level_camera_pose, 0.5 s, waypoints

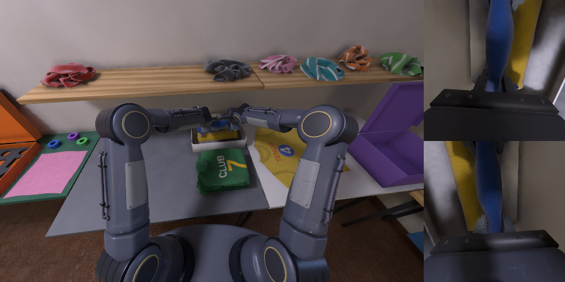R 94 540 626, -18 76 62, -10 -64 76, 30. L -31 542 610, 2 76 65, 9 64 -76, 31. Base. Head 0 48. Camera 652, 0 74 67, 100 0 0
R523635407482576562490436576030 L492635403502576565509564424031 B500500500 E500500

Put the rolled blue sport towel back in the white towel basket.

R520642431482578560491438578030 L489642427503578562510562422030 E501500
